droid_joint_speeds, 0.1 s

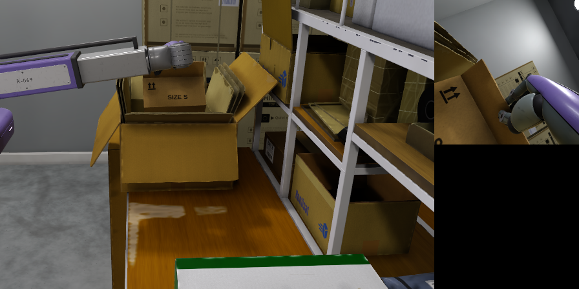R joints 3 100 181 80 -95 -105, 698 184 397, 24 68 -69, -34 72 60, 0, tips 16 41 121, 21 57 122, 4 51 124, -12 49 119, -28 52 107. Torso joints 711. Camera 558 -1473 766, 17 91 -37, 99 -16 6

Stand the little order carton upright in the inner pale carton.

[-0.08, -0.26, -0.014, 0.03, 0.11, -0.12, 1.00, 0.000, 0.000, 0.000, 0.000, 0.000, 0.000, 0.000, 0.000, 0.000, 0.000, 0.000, 0.000, 0.000, 0.000, 0.000, 0.000]
